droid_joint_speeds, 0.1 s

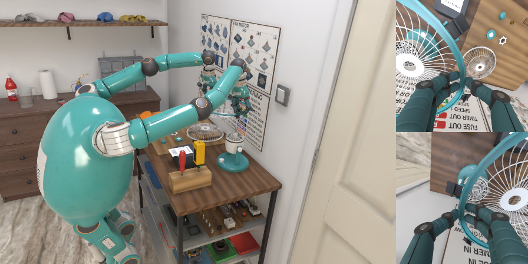R joints 109 30 -40 37 59 -107 -76, 666 -161 314, 20 -4 -98, -16 98 -8, 7, tips 0 -12 145, 12 13 146, -12 11 147. L joints 126 27 -92 40 -74 95 137, 629 71 318, 18 12 -98, -18 98 9, 6, tips 0 13 145, 12 -11 146, -12 -10 147. Torso joints 462. Base. Camera -175 -1105 821, 48 76 -44, 86 -52 3

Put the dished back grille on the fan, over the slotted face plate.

[-0.01, 0.01, 0.00, 0.07, 0.00, -0.03, 0.05, 1.00, 0.000, 0.000, 0.000, 0.000, 0.000, 0.000, 0.000, 0.000, 0.000, 0.01, 0.08, 0.01, 0.14, 0.00, -0.02, 0.06, 1.00, 0.000, 0.000, 0.000, 0.000, 0.000, 0.000, 0.000, 0.000, 0.000, 0.000, -0.018, -0.104, 0.00]
